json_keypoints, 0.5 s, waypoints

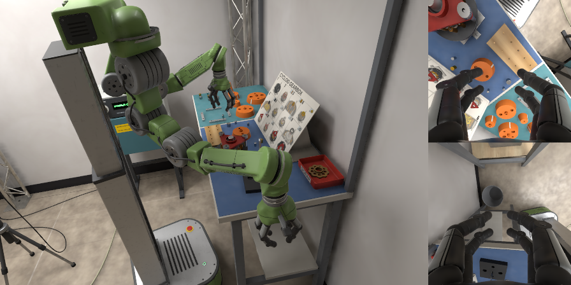R 286 -575 131, 10 -2 -99, -97 24 -10, 25, tips 18 -20 146, 18 21 147, -18 21 147, -18 -20 147. L 445 141 180, -1 -1 -100, -51 86 0, 60, tips 18 38 147, 18 -38 147, -18 -38 147, -18 38 147. Base. Camera 9 -951 759, 27 79 -56, 92 -38 -11
{"right": {"points": [274.4, -573.2, 250.3, 308.0, -580.5, 133.1, 264.5, -569.8, 128.6], "thumb": [18.3, -20.3, 146.4], "index": [18.4, 20.7, 146.6], "middle": [-18.4, 20.6, 146.6], "ring": [-18.4, -20.4, 146.7]}, "left": {"points": [446.0, 141.9, 300.2, 424.9, 175.1, 180.0, 465.5, 106.4, 180.4], "thumb": [18.3, 38.1, 146.7], "index": [18.4, -37.8, 146.5], "middle": [-18.4, -37.9, 146.9], "ring": [-18.4, 37.6, 146.8]}, "base": [0.0, 0.0, 0.000]}

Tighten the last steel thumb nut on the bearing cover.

{"right": {"points": [274.0, -573.1, 250.4, 307.6, -580.6, 133.2, 264.2, -569.8, 128.7], "index": [18.4, 20.6, 146.6], "ring": [-18.4, -20.4, 146.5]}, "left": {"points": [451.3, 154.7, 300.1, 430.7, 189.0, 180.1, 471.4, 120.1, 180.2], "thumb": [18.3, 38.3, 146.8], "index": [18.4, -37.3, 146.5], "middle": [-18.4, -37.4, 146.9], "ring": [-18.4, 38.0, 146.8]}}
